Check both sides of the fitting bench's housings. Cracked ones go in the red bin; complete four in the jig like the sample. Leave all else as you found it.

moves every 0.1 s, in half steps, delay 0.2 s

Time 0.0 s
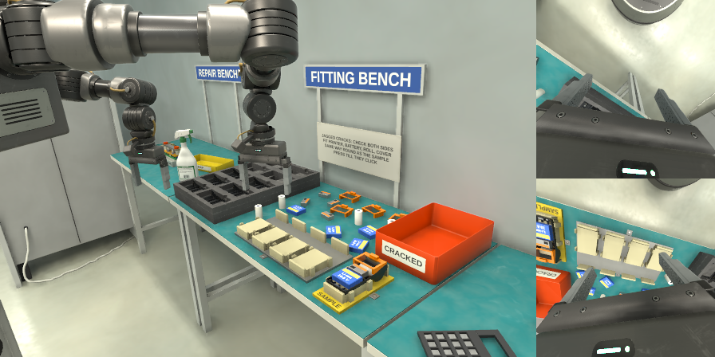C520 R490592477500600500410500544110e499498423 L399602530500600500410500544110e344520548

hold
B500500498
B501500491
B503500481
B504500471
B506500463
R502500496 B507500455
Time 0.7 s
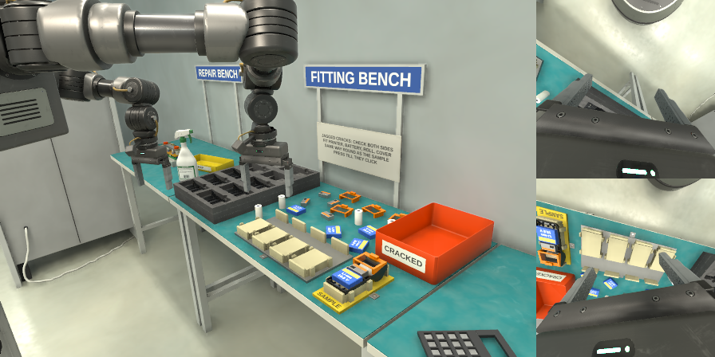C520 R493592470500600500413500548110e499498416 L404602528500600500413500549110e350520549

L502500499 B508500447
B508500440
R499500498 L501498497 B510499434
B511499428
B511499424
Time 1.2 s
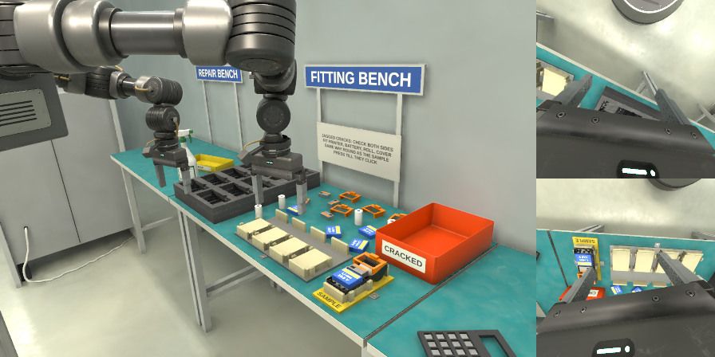C520 R500592442500600500424500565110e495498387 L424602516500600500424500565110e375520547

B511499421
L499500498 B512499419
R499498498 B512499417
R499500498 B512499417
B512499416
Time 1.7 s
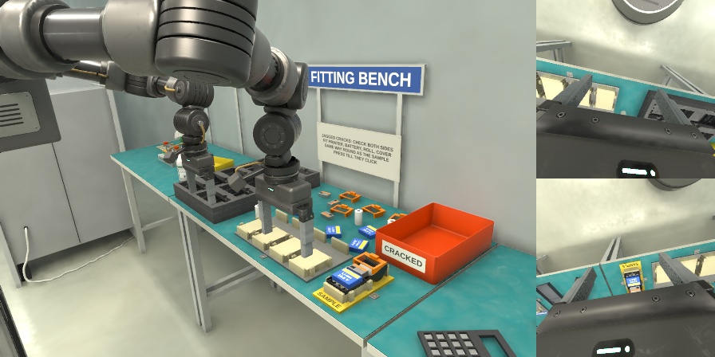C520 R499592400500600500446500584110e479498349 L448602493500600500446500584110e411520537

B512499418
B512499422
B511499427
B510499431
B509499437
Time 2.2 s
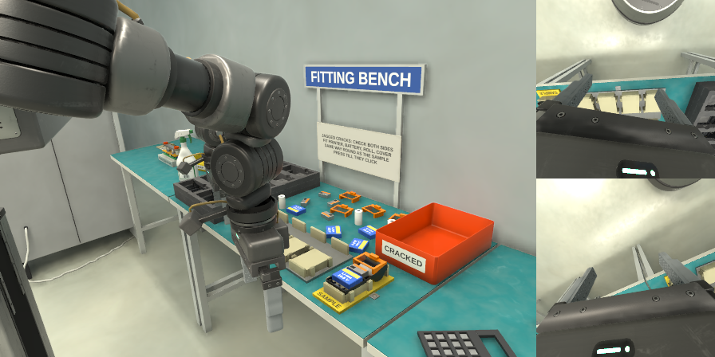C520 R486592359500600500473500596110e451498316 L465602463500600500473500596110e442520516

B509499443
R501498502 B508499449
B506500459
L499500503 B505500467
R499498503 B503500475
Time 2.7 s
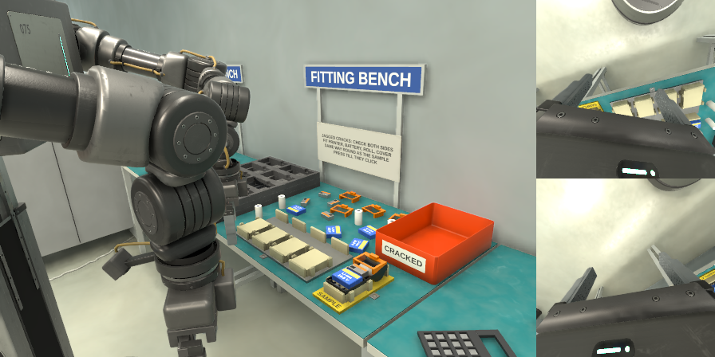C520 R471592334500600500493500600110e428498300 L471602441500600500493500600110e459520497

B502500483
R502500503 L499500503
B504500506
L502500503 B510500520
B517500535
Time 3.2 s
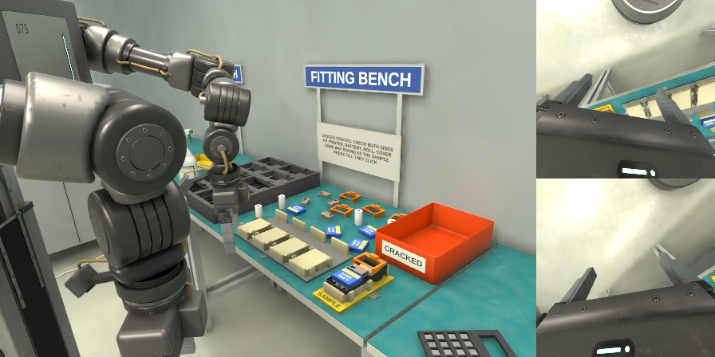C520 R467592330500600500498500600110e423498297 L471602436500600500498500600110e463520493

R506500506 B524501548
L505502504 B529501559
R505500504 L503502505 B534502567
B537502573
B539503577
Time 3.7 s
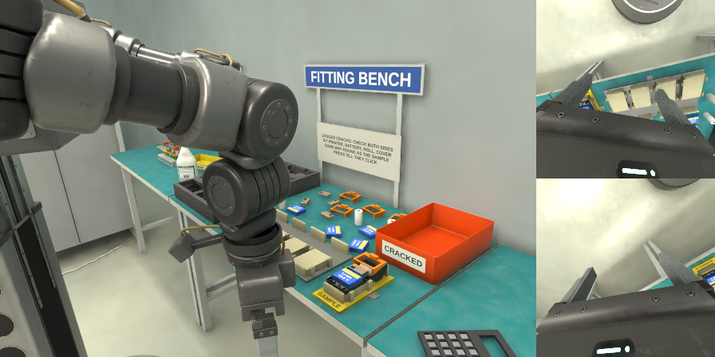C520 R499592353500600500480500598110e461498313 L485602458500600500480500598110e466520512

B539503577
R499498503 B538503575
B536502570
B532502563
B528502554
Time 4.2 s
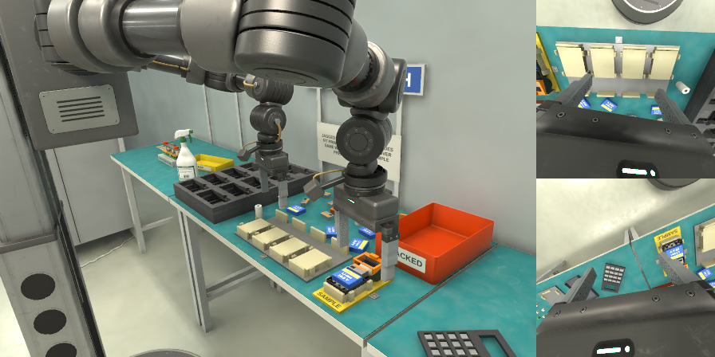C520 R539592398500600500454500589110e513498349 L496603495500600500454500589110e463520542

B522501543
R498498497 B515501528
L497496495 B508500515
R495498491 L498496492
hold
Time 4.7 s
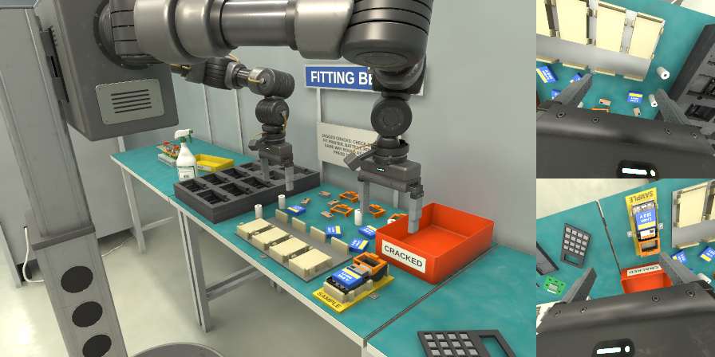C520 R554592425500600500442500582110e535498373 L498603515500600499442500582110e458520557

R498500497
hold
hold
hold
hold
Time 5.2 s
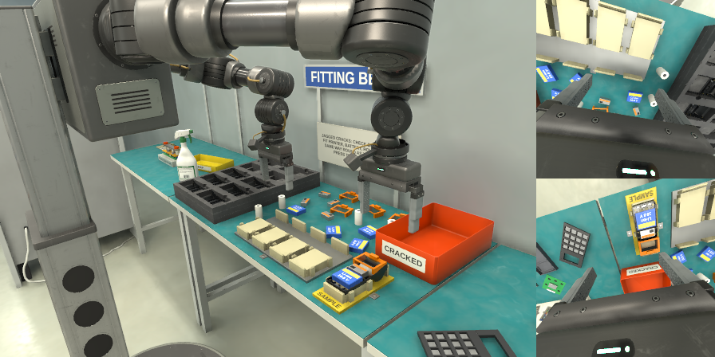C520 R553592424500600500442500582110e535498372 L498602514500600500442500582110e458520557

R497500499500498500500 L498498501500500500480
R492500510500492500500 L495498515
R486500523500480500500 L489498535
R472498543500464500500 L472498566e472490562
R459498560500448500500 L456496590e459478586
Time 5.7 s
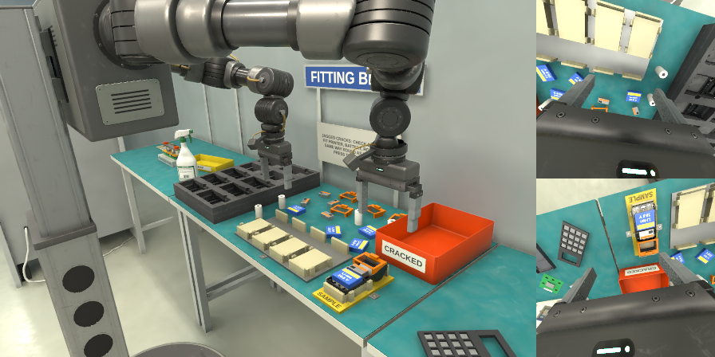C520 R552592426500600500437500578110e536498373 L497602517500600500442500582090e457520560

R451496570500438500500 L443494605e446474599
R448496572500436500500 L434494603e437470597
R448498572500436500500 L426492601e430458597
R449500573500436500500 L420492596e429444590
R449500573500434500500 L414492593500498500500e422452583
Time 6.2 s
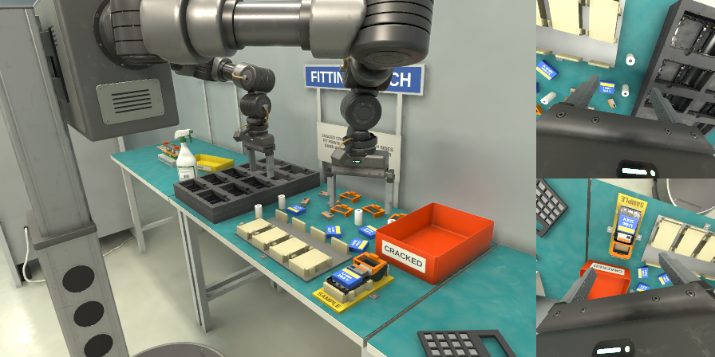C520 R540592443500600500406500534110e541499388 L482601543500600500442500582090e443513584

R449498573500434500500e515484587 L411492588e412472575
R449498573500434500500e512480593 L405494586e400484570
R449496573500436500500e506490590 L404494580e394486565
R450498568500438500500e501502586 L399494573
R454500563500442500500e499502578 L396494568
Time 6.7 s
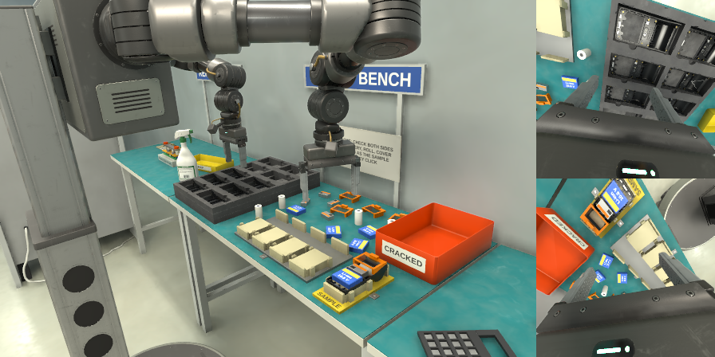C520 R526592463500600500403500475110e545497412 L458599566501600500442501581090e418505604

R465500547501458502500e495500561 L393494563
R478500530501474502500 L391494560
R489498516500486500500 L391494552
R494498506500492500500 L400494543
R498500501 L423496528
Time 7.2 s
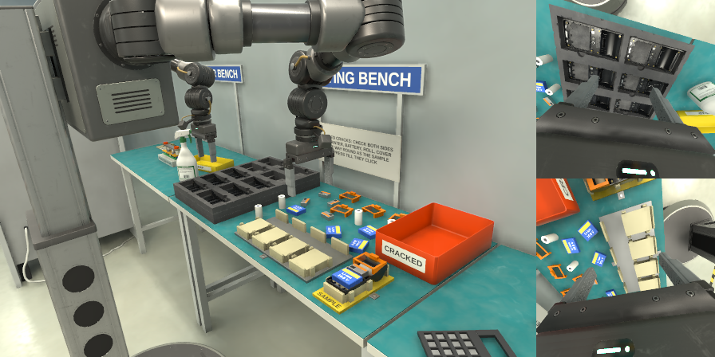C520 R518592474500600500418500443110e544497426 L430597583501600500442501581090e385502615

L452498518501498502500
L475500508
L489500505
L496500500
hold
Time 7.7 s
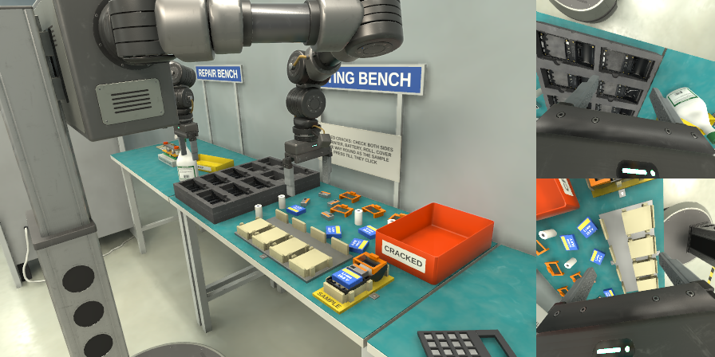C520 R518592474500600500419500442110e544497426 L418597588500600500441500581090e371501615

hold
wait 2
R500498500 L500498500
Re501502497 Le498500501
Re501504497 L500498500e498504501
Re501506497 Le497510502
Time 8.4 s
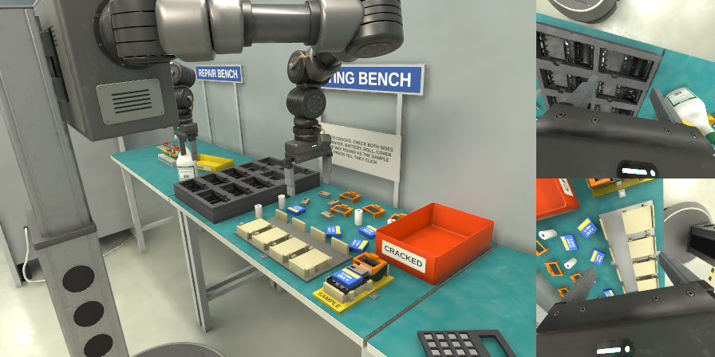C520 R518591474500600500419500442110e544497426 L417596588500600500441500581090e370501615

Re501506497 Le494514501
Re501508495 Le494514501
Re500508496 Le494514501
Re500510496 Le493518500
Re499510494 Le493518500
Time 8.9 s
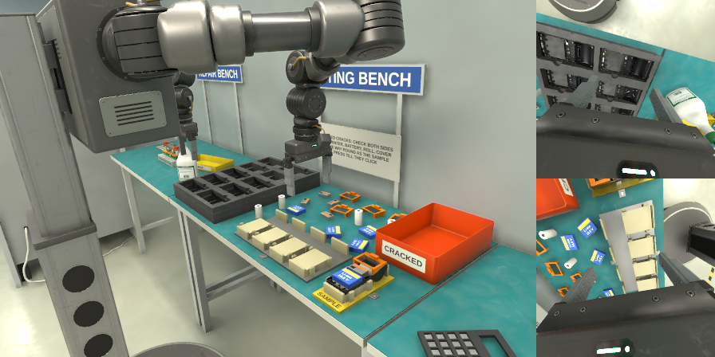C520 R518591474500600500419500442110e545499425 L417597588500600500441500581090e369504615

R500498500e499510494 Le495520499
Re499510494 Le495520499
R500500500500500500500e499510494 Le495518499
Re499510494 Le496518500
Re498508497 L500500500e497514499
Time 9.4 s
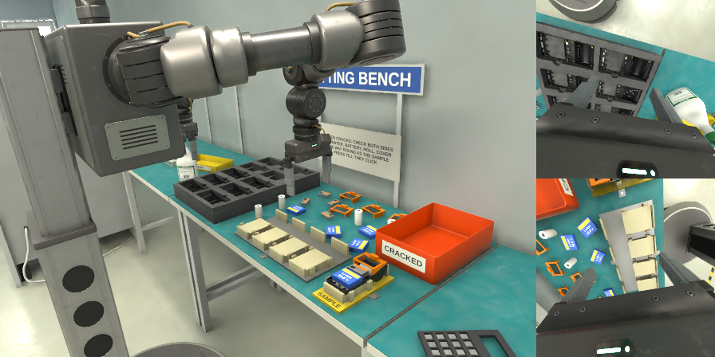C520 R518591474500600500419500442110e544502424 L417596588500600500441500581090e368509615

Re498506497 Le497510499
R500502500 L500502500
L500502500
hold
hold
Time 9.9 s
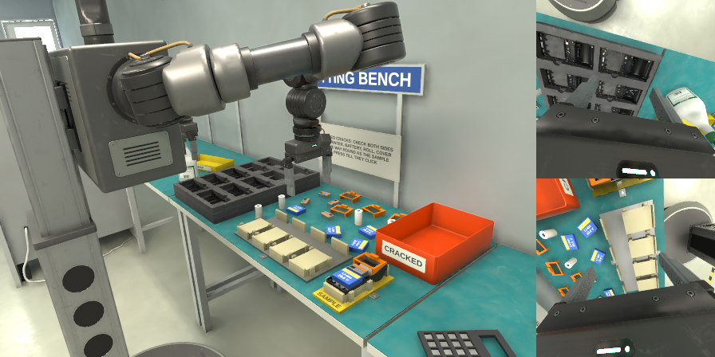C520 R518591474500600500419500442110e544503423 L417596588500600500441500581090e367512615

hold
L498514501500502500460
L496534500500502500460
L494564501500500500460
L497588502499500498463e504544500
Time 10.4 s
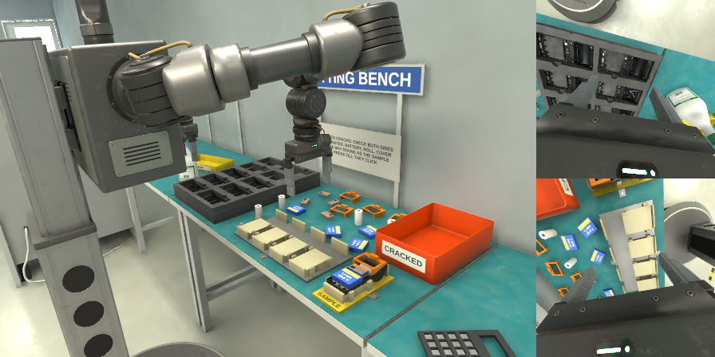C520 R518592474500600500419500442110e544504423 L417600588500600500442500581080e367514615

L497602502e513546499
L498598501e513548499
L500574500
L500546500
L500526500
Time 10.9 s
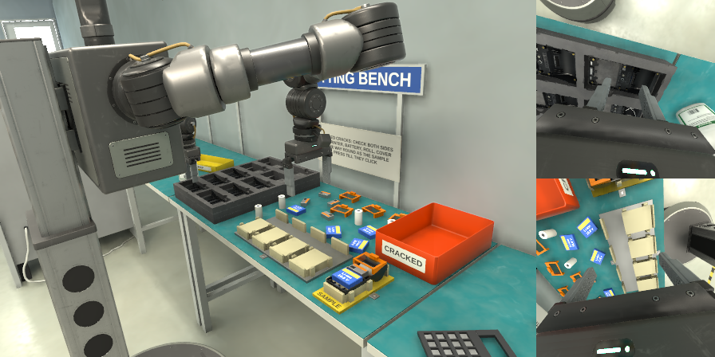C520 R518592474500600500419500442110e544504423 L416623588500600500442500581050e370525615

L500512500
hold
hold
hold
L500500500
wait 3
L500502500
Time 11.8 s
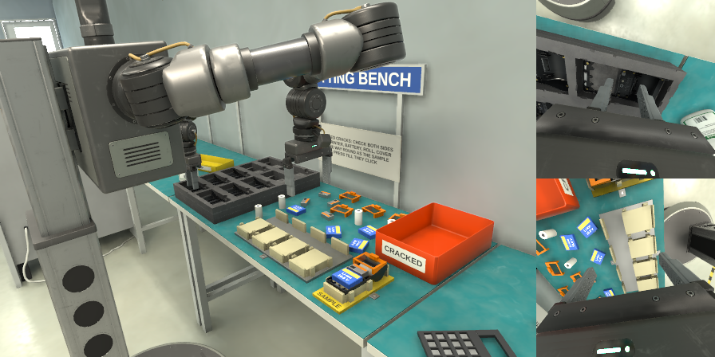C520 R518592474500600500419500442110e544504423 L416627588500600500442500581043e370527615

L500504500501502502500
L500508500
L500508500
L500508500
hold
L499504498
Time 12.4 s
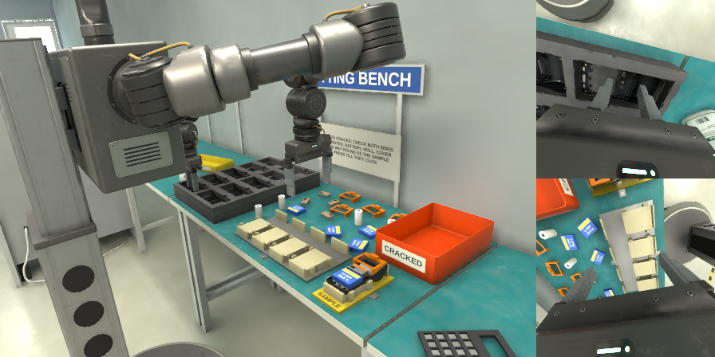C520 R518592474500600500419500442110e544504423 L417628588500600500443500582043e371528615

L499504498
L500506500
L500504500
L500504500
L500504500
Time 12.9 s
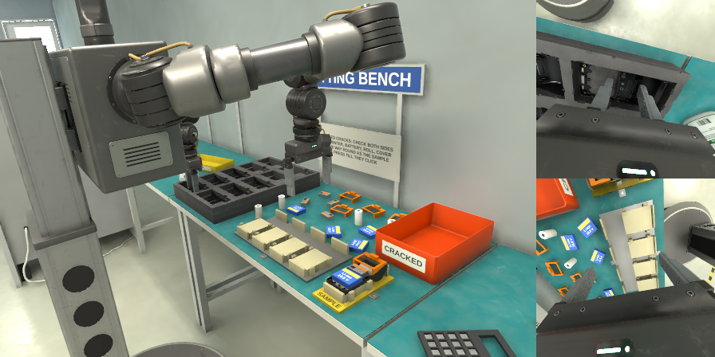C520 R518592474500600500419500442110e544504423 L416630588500600500442500582043e372529615

L500504500
L500504500
L500504500
L500500500
L500498500
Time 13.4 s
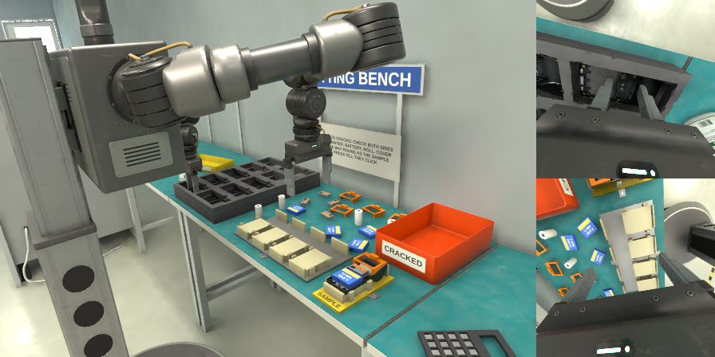C520 R518592474500600500419500442110e544504423 L416631588500600500443500582043e372530615

hold
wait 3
L500496500500498500500
L500494500
L500494500499498498500
hold
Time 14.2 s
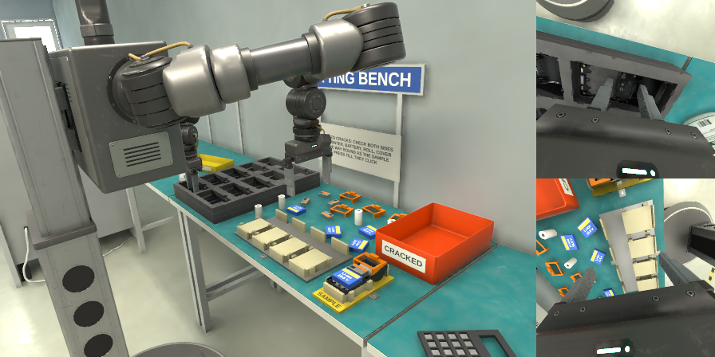C520 R518592474500600500419500442110e544504423 L417630588500600500442500581043e371529615

hold
L499500498
L499500498500500500476
hold
L500500500
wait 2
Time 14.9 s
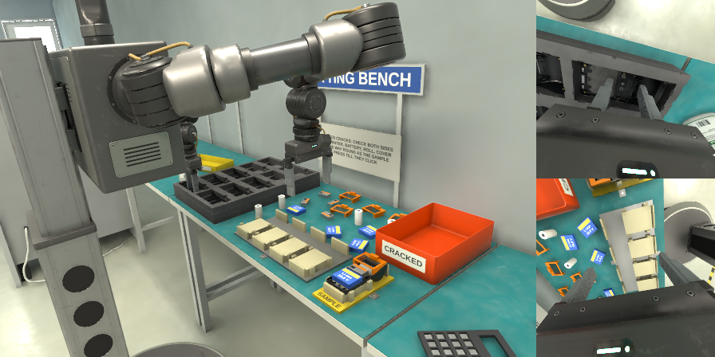C520 R518592474500600500419500442110e544504423 L416629588500600500441501581037e371529615

hold
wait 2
R497500507509500506500e500496481 L500484500500500500490
R491500515520500514500 L500462500
R482500528536500525500 L501428497
R475500536551500537500 L507404493502504499500
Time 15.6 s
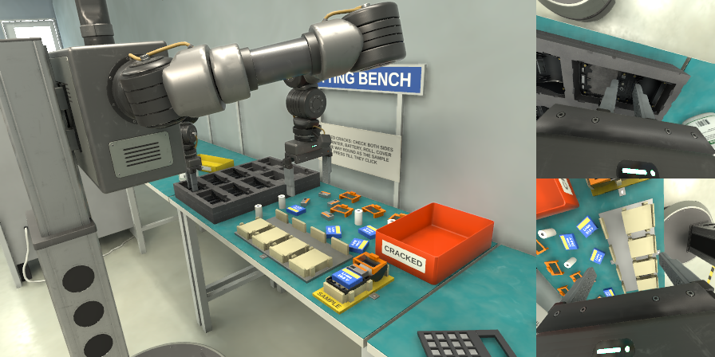C520 R518592475497600504419500442110e544504419 L416627588501600500441501581026e370527615

R474498542559500543500 L526398477505516497500
R473494544562500544500 L547406457507528493500e556428503
R473490547563500546500e477580397 L566422443507538489500e586418499
R474488546564502547500e474580420 L574440436506542487500e596430493
R475486543566502546500e472582440 L577452430505546485500e596454488
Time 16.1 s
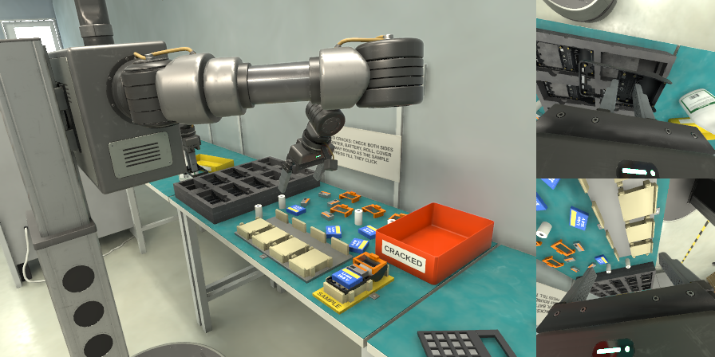C520 R511591486465581548419499442110e542523390 L423604582506600503453500588026e378511615

R476486541565502545500 L578460429504546484500e592468481
R479484539564502543500 L580466428501546483500
R480486533558500542500 L582468427500548481500
R486488523545500531500 L582472424500548481500
R491492515531502521500 L580476423498548482500
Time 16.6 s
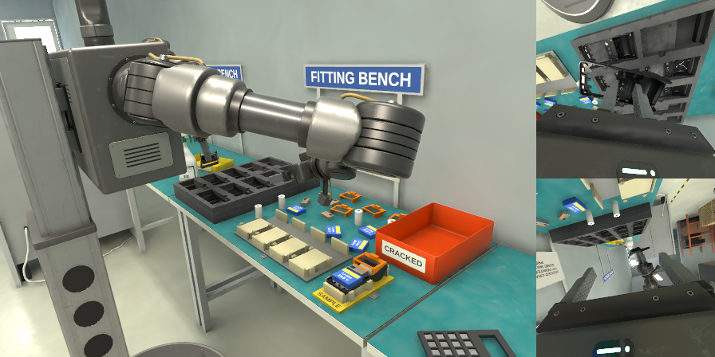C520 R505587497444525579418500442110e536545383 L444592563521598501493500600026e402503610

R494496509519502512500 L580478420496548482500e557502479
R495498503509500506500 L580478420493548481500
L579480421493548481500
L580482420491548482500
L579482421491548485500
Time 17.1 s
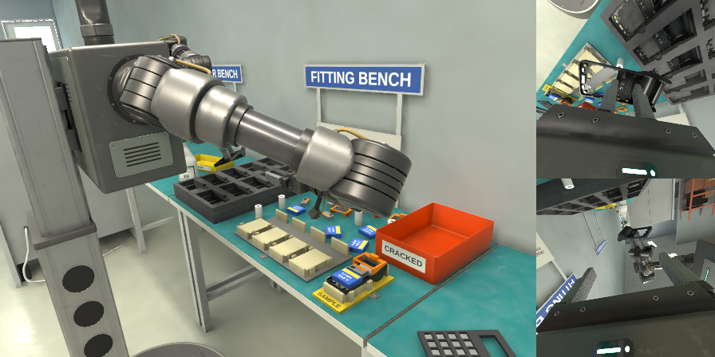C520 R503586500442500582418500442110e533553384 L465586542534593486537500593026e418504604

L576484421489548486500
R500500500 L573486425489546486500
L568488430487542487500
L550492448489532490500
L531494467494520494500
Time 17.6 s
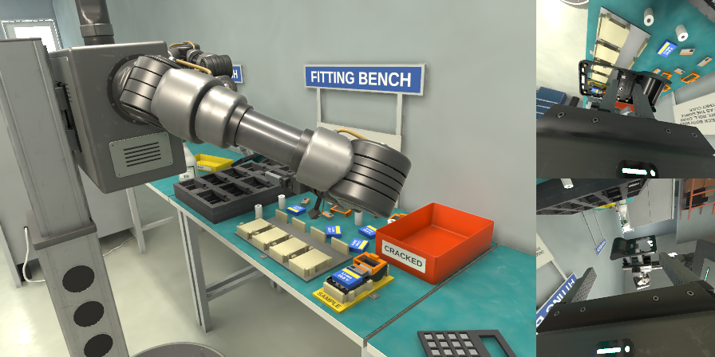C520 R503586500442500582418500442110e533553384 L485582522535586463573500569026e430512598

L515496482496510498500
L506498491497504499500
hold
hold
hold
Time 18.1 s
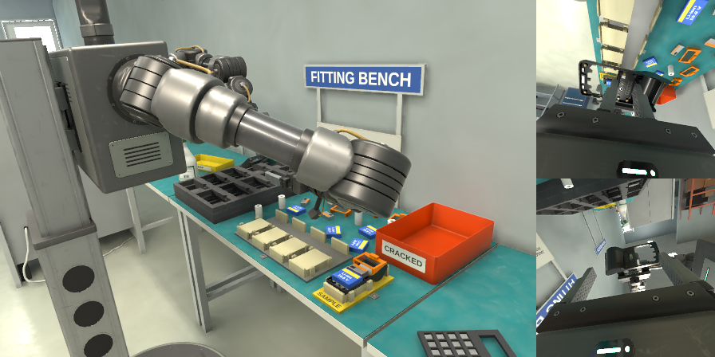C520 R503586500442500582418500442110e533553384 L492581515532583454582500558026e433514596

L496508500508500505500
L493518500516500511500
L487536498529500520500
L482556497538500528500
L480578498545500531500
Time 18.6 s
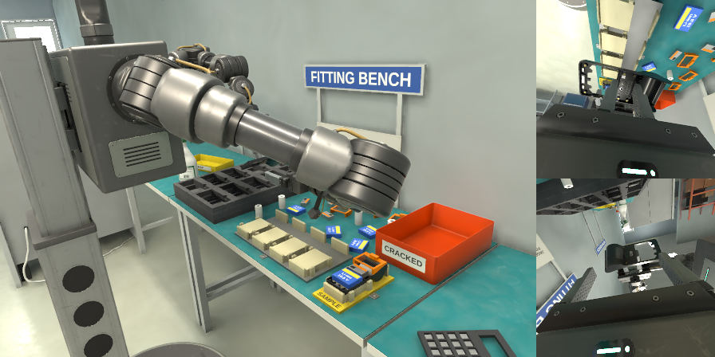C520 R503586500442500582418500442110e533553384 L490585515526589463582501558026e439511590

L481596500542500531500e585506397
L484606500533498524500
L487612501527498517500
L491612501518500510500
L496602500510500505500
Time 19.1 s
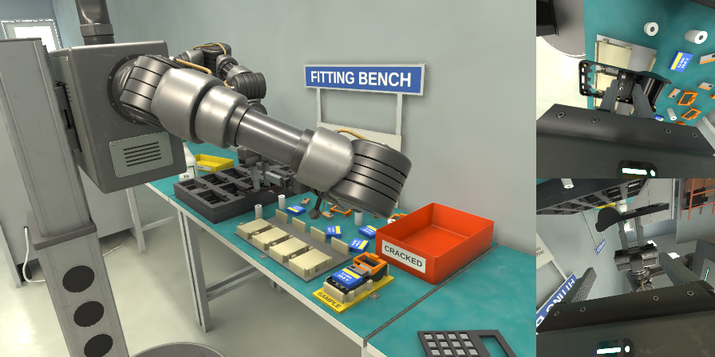C520 R503586500442500582418500442110e533553384 L486610514503600495581501559026e458516567

L498574501504500502500
L498548501
L500524500
L500512500
hold
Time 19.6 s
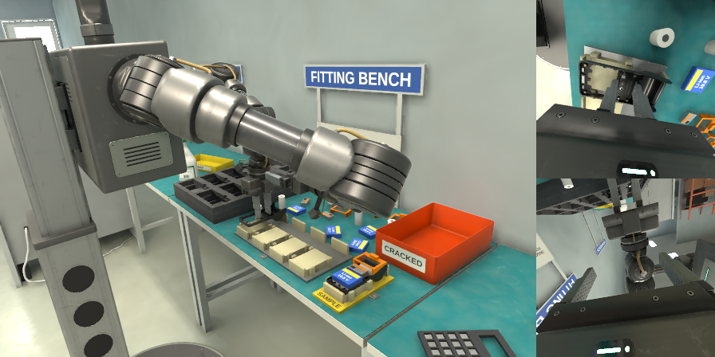C520 R503586500442500582418500442110e533553384 L485628515500600500581500558026e460529561

hold
hold
L499502498e502496496
L499506498
L499508498
L500508500
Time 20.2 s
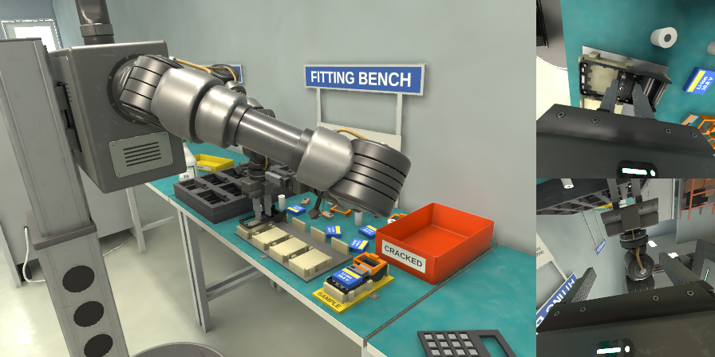C520 R503586500442500582418500442110e533553384 L485629515500600500581500558026e460529561

L500508500
L500510500
L500510500
L500510500
L500508500
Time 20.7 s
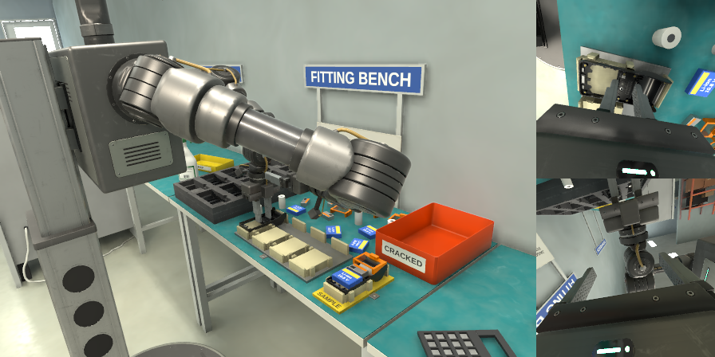C520 R503586500442500582418500442110e533553384 L485631515500600500581500558026e460531561

hold
L500500500
hold
hold
hold
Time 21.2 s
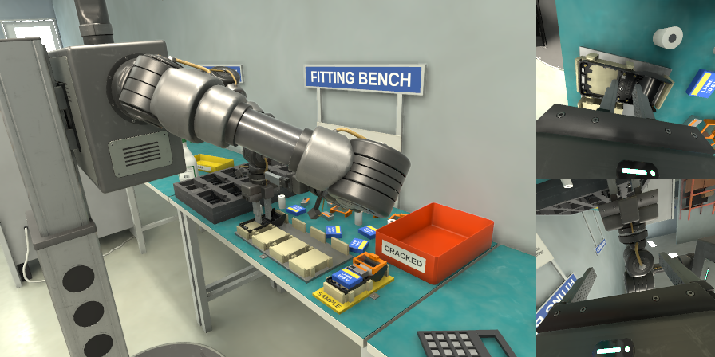C520 R503586500442500582418500442110e533553384 L485632515500600500581500558026e460531561

hold
hold
L500500500500500500510
hold
hold
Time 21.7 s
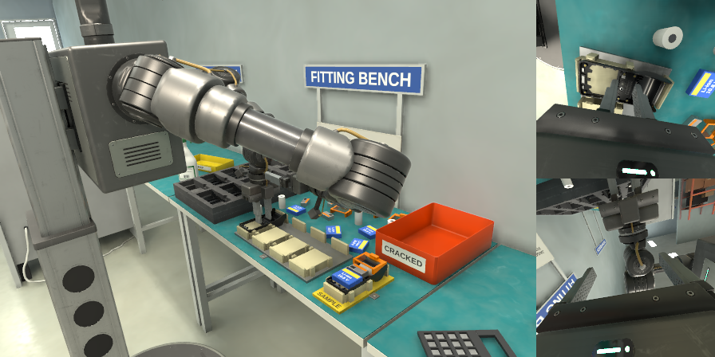C520 R503586500442500582418500442110e533553384 L485632515500600500581500558028e460531561

hold
L500490500
L500472500
L486458511500508500500
L458450535500524500500
L433456560500536500500
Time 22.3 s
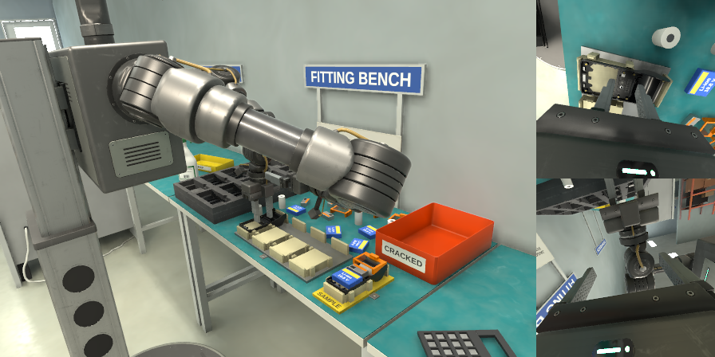C520 R503586500442500582418500442110e533553384 L485628515500600500582500558036e460528562

L418468573500544500500
L411482578500548500507e444466581
L411486578501550502500
L413488577499550503500
L412490579499550503500
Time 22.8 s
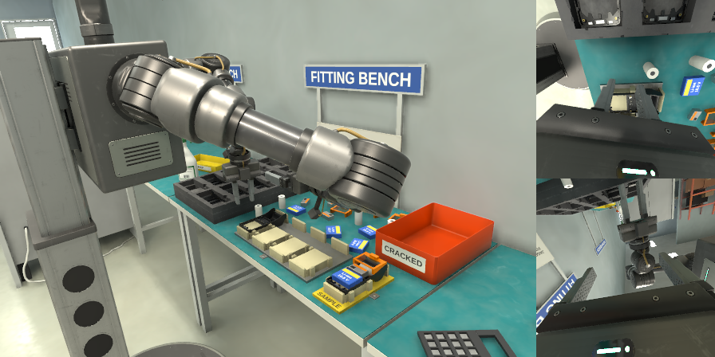C520 R503586500442500582418500442110e533553384 L466619532501600500597500525036e447518583

L411492580500548500500
L410492579500550500500
L411494578500550500500e397488565
L411494578501550502500
L413494577500550500500e363506560
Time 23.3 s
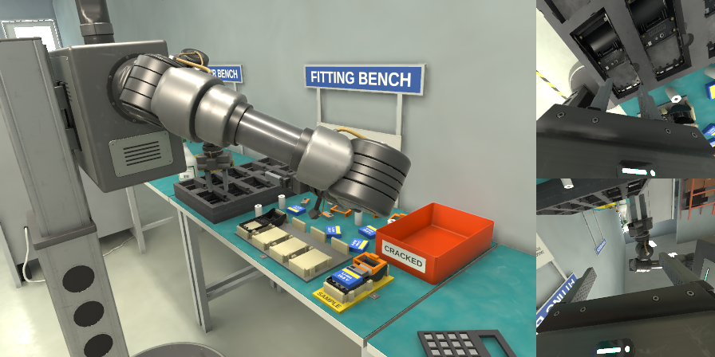C520 R503586500442500582418500442110e533553384 L443617552500600500598500479043e422515603

L411494578500550500500e346516554
L410496579500548500500
L415496575500548500500
L430498562501540502500
L452498544503528501500
